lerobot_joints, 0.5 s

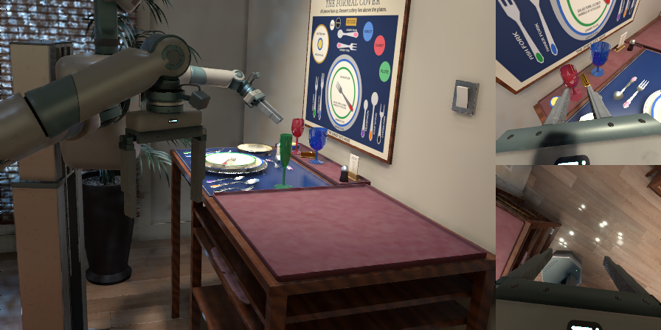R joints 107 105 -78 130 -74 114 -103, 274 -550 222, 0 0 -100, -77 -64 0, 128. L joints 80 87 -87 59 140 -53 -66, 604 780 152, 75 -27 -60, -34 -94 0, 43. Torso joints 656. Base. Camera 381 -1439 532, 4 97 -26, 100 -3 4
{"right_j1.pos": 106.6, "right_j2.pos": 105.3, "right_j3.pos": -77.7, "right_j4.pos": 129.7, "right_j5.pos": -74.4, "right_j6.pos": 114.3, "right_j7.pos": -102.6, "right_grip.pos": 100, "left_j1.pos": 80.3, "left_j2.pos": 86.6, "left_j3.pos": -87.0, "left_j4.pos": 59.2, "left_j5.pos": 140.1, "left_j6.pos": -53.0, "left_j7.pos": -66.3, "left_grip.pos": 34, "t1.pos": 655.6, "forward.pos": 0.0, "left.pos": 0.0, "turn_left.pos": 0.0}

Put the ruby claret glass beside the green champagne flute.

{"right_j1.pos": 106.6, "right_j2.pos": 105.4, "right_j3.pos": -77.6, "right_j4.pos": 129.7, "right_j5.pos": -74.4, "right_j6.pos": 114.4, "right_j7.pos": -102.6, "right_grip.pos": 100, "left_j1.pos": 80.2, "left_j2.pos": 85.6, "left_j3.pos": -86.2, "left_j4.pos": 59.0, "left_j5.pos": 138.9, "left_j6.pos": -48.1, "left_j7.pos": -61.7, "left_grip.pos": 34, "t1.pos": 655.7, "forward.pos": 0.0, "left.pos": -0.1, "turn_left.pos": 0.0}
